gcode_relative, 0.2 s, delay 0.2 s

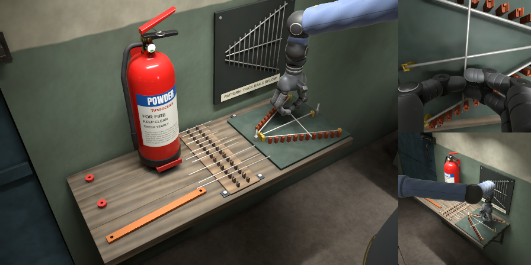R 444 -889 58, -2 2 -100, 75 66 0, 0, tips 0 -9 158, 15 8 159, -15 8 159. Base. Camera 289 333 925, 31 -71 -63, -92 -39 -2

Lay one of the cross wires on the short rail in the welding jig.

G91 G1 X-0.9 Y-10.3 Z-3.7 A0.2 B0.5 C3.7 S0.0
